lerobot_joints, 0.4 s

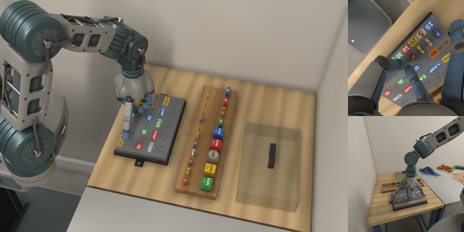R joints 35 -93 13 119 -3 45 61, 367 207 868, 0 7 -100, 100 0 0, 0, tips 0 -10 157, 107 0 151, 0 9 158, -107 0 151. Torso joints 534. Base. Camera 675 -619 1833, -15 64 -75, 97 24 1
{"j1.pos": 34.6, "j2.pos": -92.9, "j3.pos": 12.9, "j4.pos": 119.1, "j5.pos": -3.0, "j6.pos": 44.5, "j7.pos": 60.5, "grip.pos": 0, "thumb_x.pos": 0.0, "thumb_y.pos": -9.9, "thumb_z.pos": 157.2, "index_x.pos": 106.7, "index_y.pos": 0.0, "index_z.pos": 150.8, "middle_x.pos": 0.0, "middle_y.pos": 8.8, "middle_z.pos": 157.6, "ring_x.pos": -106.9, "ring_y.pos": 0.0, "ring_z.pos": 150.9, "t1.pos": 534.4, "forward.pos": 0.0, "left.pos": 0.0, "turn_left.pos": 0.0}

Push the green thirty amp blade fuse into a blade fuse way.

{"j1.pos": 34.6, "j2.pos": -92.7, "j3.pos": 13.3, "j4.pos": 119.1, "j5.pos": -3.0, "j6.pos": 44.3, "j7.pos": 60.4, "grip.pos": 0, "thumb_x.pos": 0.0, "thumb_y.pos": -5.7, "thumb_z.pos": 155.0, "index_x.pos": 106.6, "index_y.pos": 0.0, "index_z.pos": 150.9, "middle_x.pos": 0.0, "middle_y.pos": 1.8, "middle_z.pos": 154.4, "ring_x.pos": -106.5, "ring_y.pos": 0.0, "ring_z.pos": 151.1, "t1.pos": 534.4, "forward.pos": 0.1, "left.pos": 0.0, "turn_left.pos": 0.0}
